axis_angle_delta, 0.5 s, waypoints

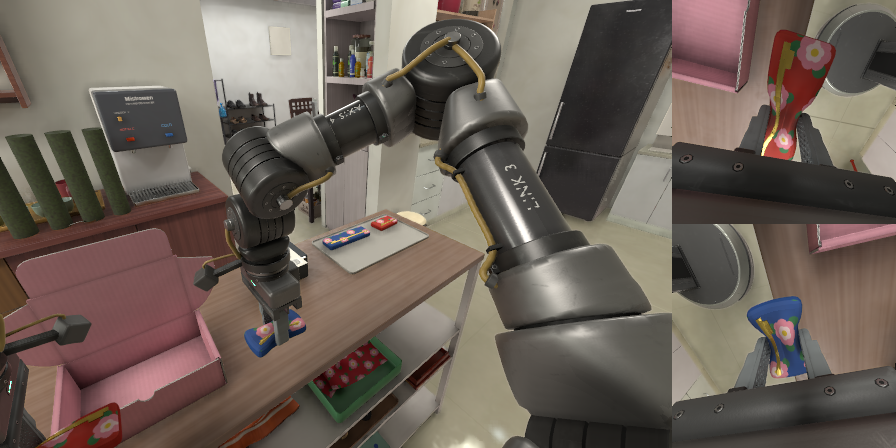R 468 -197 1007, 0 0 -100, 100 0 0, 35. L 466 109 1007, 0 0 -100, -100 0 0, 33. Base. Head -38 28. Camera 122 -55 1394, 70 -54 -47, -62 -79 0

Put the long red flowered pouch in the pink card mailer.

right position: 0.0 -0.2 0.0; rotation: 0.08 -0.06 -1.00 0.3; gripper: 3.5
left position: 0.0 0.0 0.0; rotation: 0.10 -0.03 0.99 0.2; gripper: 3.3
